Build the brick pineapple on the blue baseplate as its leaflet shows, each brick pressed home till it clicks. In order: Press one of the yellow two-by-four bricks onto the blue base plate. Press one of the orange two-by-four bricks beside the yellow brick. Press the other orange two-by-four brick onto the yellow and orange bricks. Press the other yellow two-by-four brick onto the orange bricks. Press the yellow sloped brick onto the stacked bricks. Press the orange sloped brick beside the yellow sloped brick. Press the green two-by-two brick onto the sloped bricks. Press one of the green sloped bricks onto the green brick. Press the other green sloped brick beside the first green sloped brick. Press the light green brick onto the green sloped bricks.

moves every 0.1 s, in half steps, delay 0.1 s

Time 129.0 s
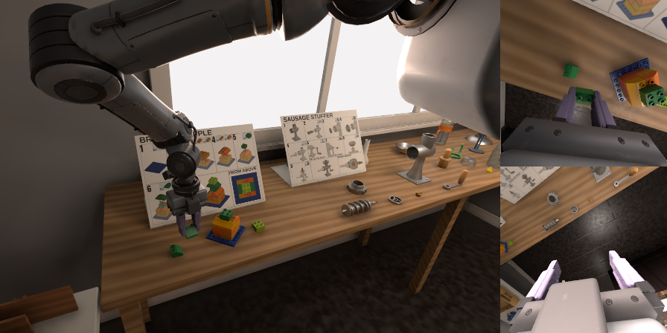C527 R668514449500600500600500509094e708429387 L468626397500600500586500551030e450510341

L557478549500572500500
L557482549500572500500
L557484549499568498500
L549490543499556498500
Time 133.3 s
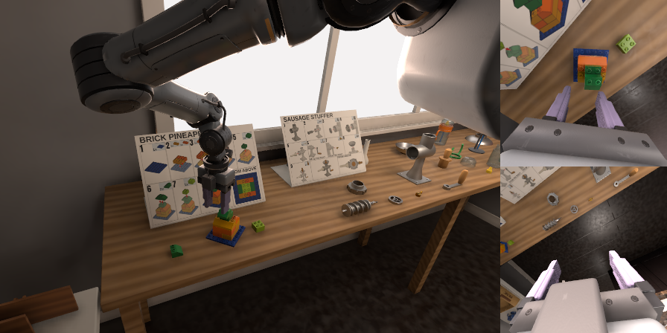C527 R668514449500600500600500509094e708429387 L481618411500600500585500448047e454517353

L427554456500554500500
L428562458500552500500
L436558462500546500500
L448548467500538500500
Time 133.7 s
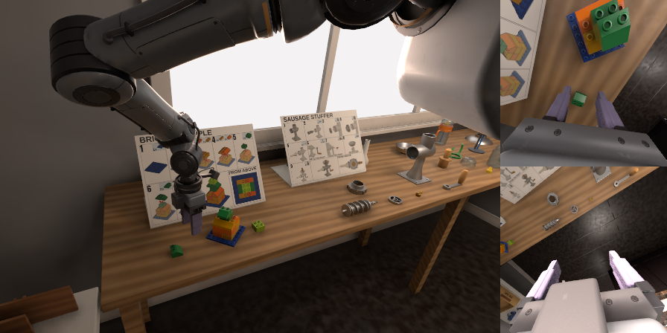C527 R668514449500600500600500509094e708429387 L465630401500600500558500419047e451512347

L463534476500528500500
L476522486500518500500
L487512493500510500500
L495506497500506500500
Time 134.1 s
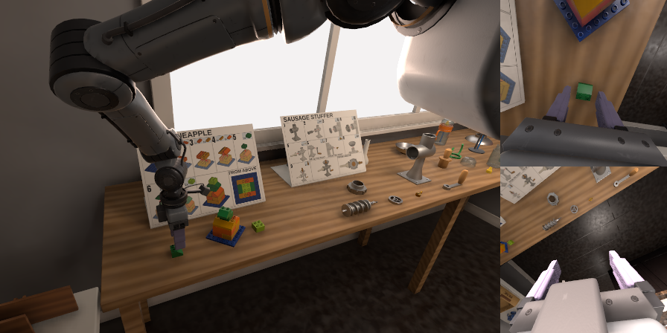C527 R668514449500600500600500509094e708429387 L458637396500600500542499409047e452513345

hold
L500500500
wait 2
L498506497
L494514492
